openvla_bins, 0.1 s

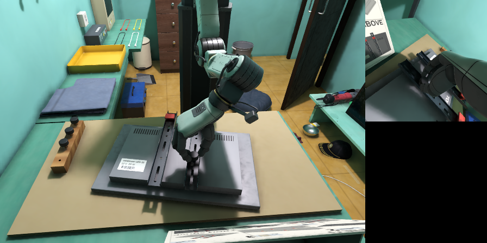R 33 92 667, 2 78 62, -99 12 -12, 19, tips 18 37 148, 31 75 150, 7 74 149, -14 52 68. Base. Camera 595, -1 -78 -62

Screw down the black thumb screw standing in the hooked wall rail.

128 128 128 128 126 126 35 127 124 129 128 129 129 128 128 128 128 128 128 128 128 128
